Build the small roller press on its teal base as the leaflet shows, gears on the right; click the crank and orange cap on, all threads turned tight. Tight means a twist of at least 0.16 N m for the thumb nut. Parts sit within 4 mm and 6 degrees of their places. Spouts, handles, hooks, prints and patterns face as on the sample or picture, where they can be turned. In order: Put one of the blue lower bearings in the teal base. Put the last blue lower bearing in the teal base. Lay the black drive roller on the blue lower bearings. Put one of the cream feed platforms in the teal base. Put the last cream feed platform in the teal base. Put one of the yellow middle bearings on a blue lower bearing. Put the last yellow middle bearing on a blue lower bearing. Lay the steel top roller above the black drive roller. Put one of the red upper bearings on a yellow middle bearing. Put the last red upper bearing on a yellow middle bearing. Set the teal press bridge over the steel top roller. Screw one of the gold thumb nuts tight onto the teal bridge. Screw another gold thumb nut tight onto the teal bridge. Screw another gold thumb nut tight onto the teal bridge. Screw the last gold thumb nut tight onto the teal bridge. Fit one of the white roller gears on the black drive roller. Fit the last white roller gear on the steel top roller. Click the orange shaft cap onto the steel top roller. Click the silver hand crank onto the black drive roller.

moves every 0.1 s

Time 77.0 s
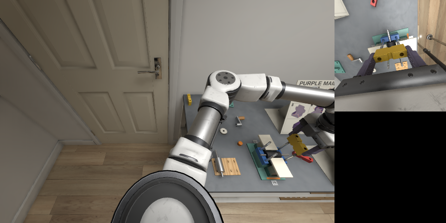C550 R629625311500600500500500400075e541568329 E500550

R503504500
R503504500
R502505500
R500506500
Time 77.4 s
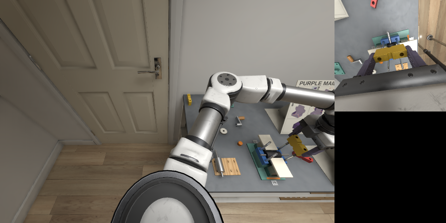C550 R630627311500600500500500400075e542569329 E500550

R500506500
R500505500499500501500
R501505501498500502500
R501505501498500502500
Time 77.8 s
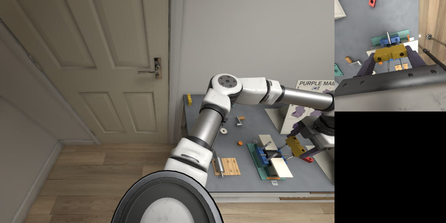C550 R630630311498600498500498400075e542570328 E500550

R501505501498500502500
R501505501
R501506501
R501506501500500500500
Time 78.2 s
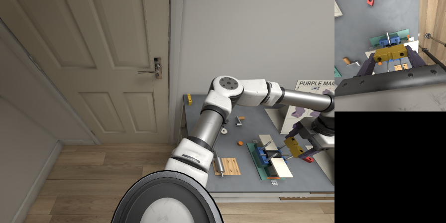C550 R630632311497600496500496400075e544572328 E500550

R501506501
R501506501
R501506501
R501504501
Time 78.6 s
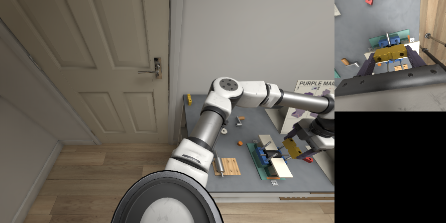C550 R630634311496600496500496400075e544573328 E500550

R501502501
hold
hold
R501506500502501496500
R501513499504501493500
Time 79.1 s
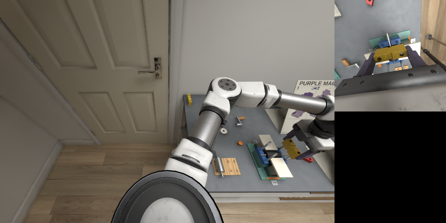C550 R630636311500600498500498400075e543573328 E500550

R501518499
R501519500
R501519500
R501517500
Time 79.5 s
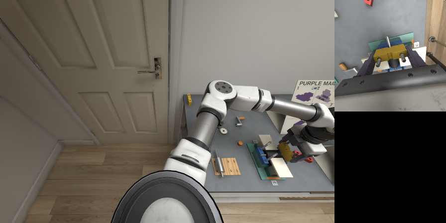C550 R630644311502600500500500400075e541577329 E500550

R501513500
R501508500
R501504500
hold
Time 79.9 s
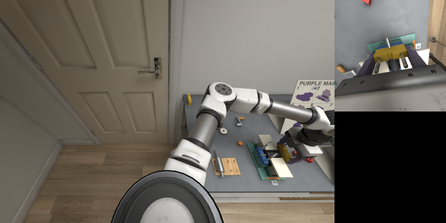C550 R630647311502600500500500400075e541579329 E500550

hold
R501500500500500499513
hold
hold
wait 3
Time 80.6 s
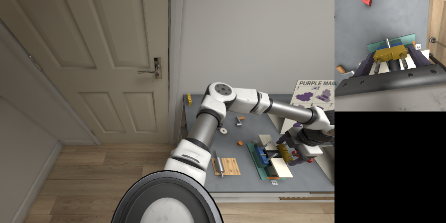C550 R631647311503600500500500400088e541579329 E500550

R499500500
hold
hold
hold
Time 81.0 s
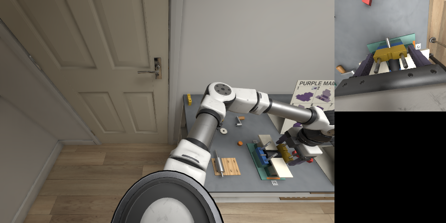C550 R630647311503600500500500400088e541579329 E500550

R500489500
R500476500
R499462500
R497456502500499500460
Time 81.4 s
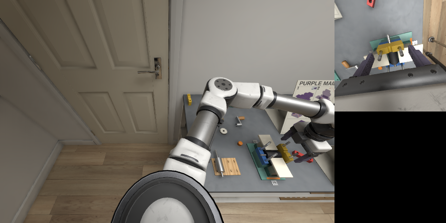C550 R630635311503600500500500400088e540574330 E500550

R487462514502494500460
R475473527503488499460
R466486537504483499500
R461496541504481499500e459497514
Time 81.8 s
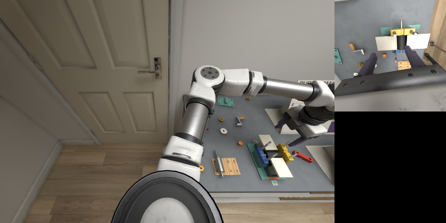C550 R619625323504600505519504402066e530567333 E500550

R460500542504481499467
R460501542505481499500
R460500543505480499500
R459501542505480499500
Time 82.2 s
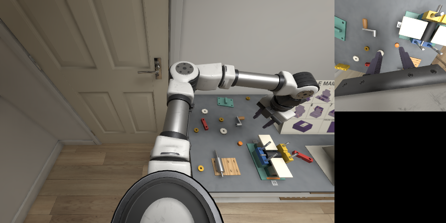C550 R602626341504599513546510412040e512566338 E500550

R460503543505480498500
R460504542505481497500
R460505542504481497500
R460507542504481497500
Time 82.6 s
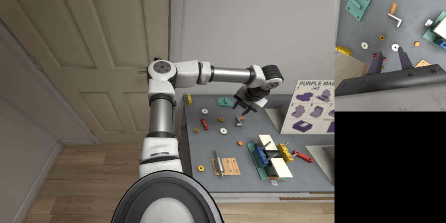C550 R585627359503598520570513429040e496565339 E500550

R461509542505481497500
R461510542505481496500
R461512541505481495500
R460514541505481495500
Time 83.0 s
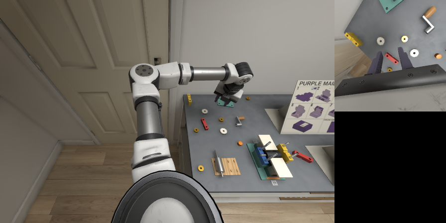C550 R568632377502596528587512453040e482567337 E500550

R461515541506481495500
R462515541506481495500
R462515540505482495500
R461516540505482495500
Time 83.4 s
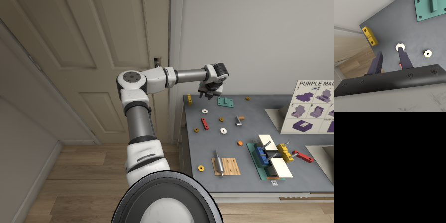C550 R552639394501594535597507479040e472572335 E500550

R462515539505482494500
R465514536505483495500
R472511529504487496500
R480508521503491497500
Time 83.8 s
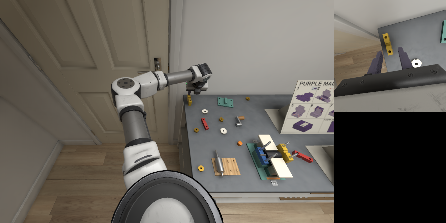C550 R539644408499591541600501501040e467577333 E500550

R489504511502495499500
hold
hold
hold
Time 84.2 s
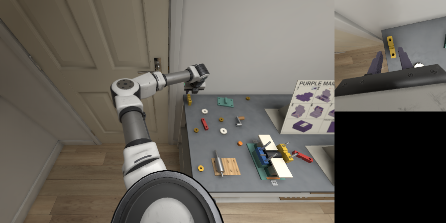C550 R537645410498591542600501504040e466578333 E500550

R501508502
R501517503500499499500
R501524504
R500525505
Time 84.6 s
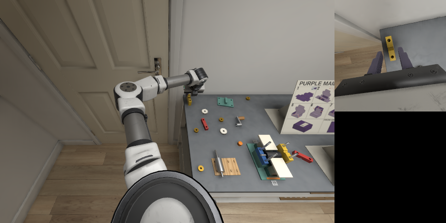C550 R537652411498591542600500505040e467581333 E500550

R500523505501500500500
R500522504
R499520505
R500518504
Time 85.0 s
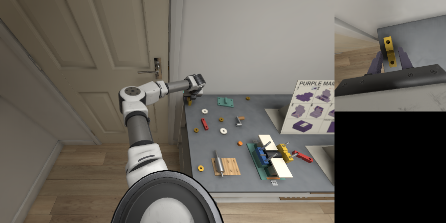C550 R537661413498591542600500505040e469586334 E500550

R500510503
hold
R499500500
hold
R500500500500500500460
hold
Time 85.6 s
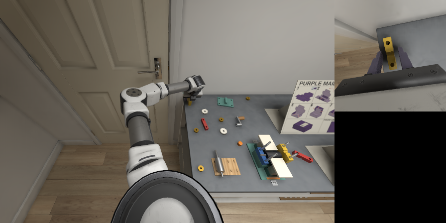C550 R537663414498590543600500505040e470588334 E500550

hold
hold
hold
hold
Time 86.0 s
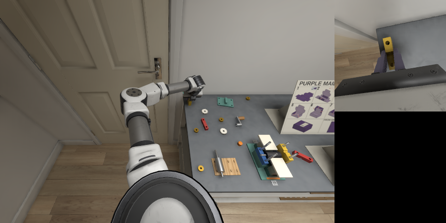C550 R537663414498590543600500505018e470588334 E500550

hold
hold
R500489497
R501478494
R503467489
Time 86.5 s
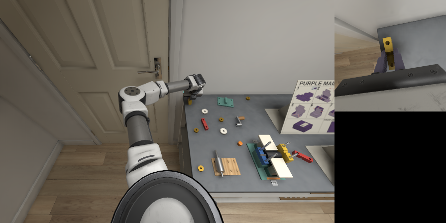C550 R537659412498590543600500505018e469585334 E500550

R508463483
R516465473
R524470464
R529474459
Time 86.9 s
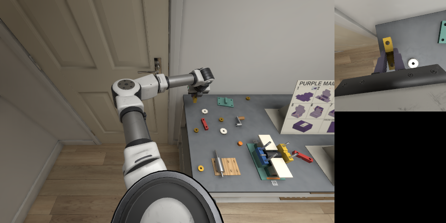C550 R543644402498590543600500505018e466577333 E500550

R531477457499501500500
R532478456
R532478456500501500500
R532479456500501500500
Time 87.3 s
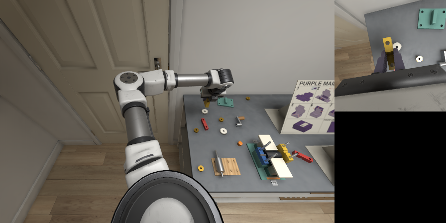C550 R556634383499590543600499504018e471571335 E500550

R532480455
R533482455
R533484455500501500500
R533486454
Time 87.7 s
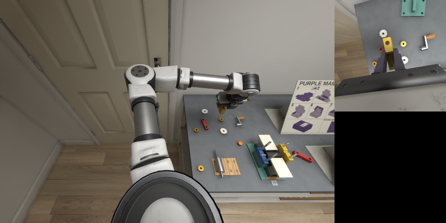C550 R570627364499590543600499503018e481567337 E500550

R533489453
R533492453499501500500
R534493453
R534496453
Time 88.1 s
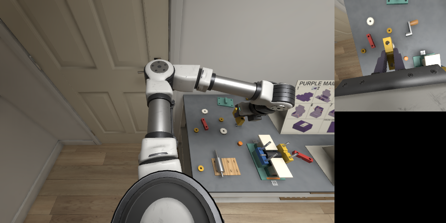C550 R582623347500590543600499502018e496564338 E500550

R533498453500501500500e546502499
R533499453
R534500453500501500500e549492492
R533500454e550484487
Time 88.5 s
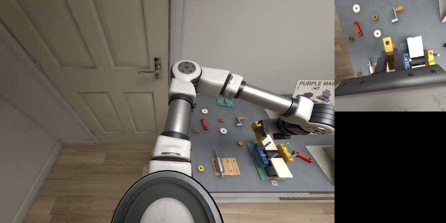C550 R598622324500590543600500501018e516563337 E500550

R530499457e545488486
R524499466
R517500476
R509500488
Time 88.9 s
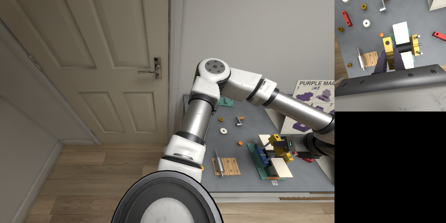C550 R609622310500590543600500500018e532560332 E500550

R503500496500501500500
hold
hold
hold
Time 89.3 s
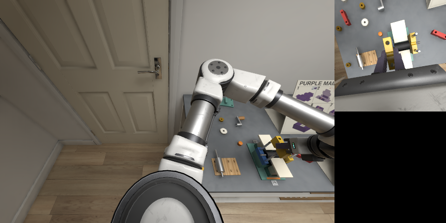C550 R609622309500590543600500500018e533560331 E500550

hold
R500501502
R500502504
R500503505
R500503505
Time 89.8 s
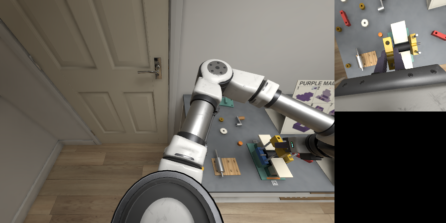C550 R609623310500590543600500500018e533561331 E500550

R501504504
R501504503
R501504502
R500505502
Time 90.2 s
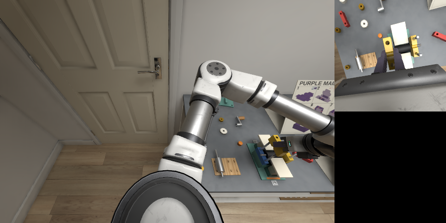C550 R610625311500590543600500500018e532562332 E500550

R500505501
R499505500499500500500
R499505500499500499500
R499506501498500498500
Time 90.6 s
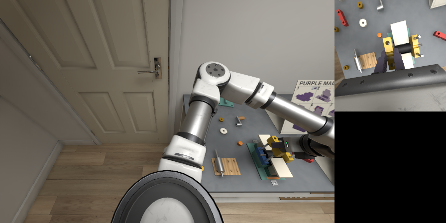C550 R609627312501591542600499500018e532563332 E500550

R499505501498500498500
R499505501498500498500
R499506501
R499506500
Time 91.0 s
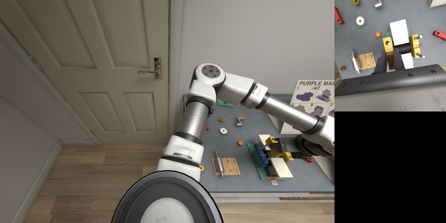C550 R609630312504592539600496500018e530565333 E500550

R499506500
R499506501
R499506501
R499505501
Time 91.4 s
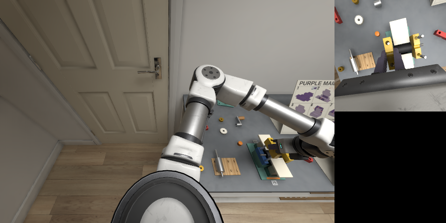C550 R609632312504592539600496500018e530566334 E500550

hold
R499502501
hold
hold
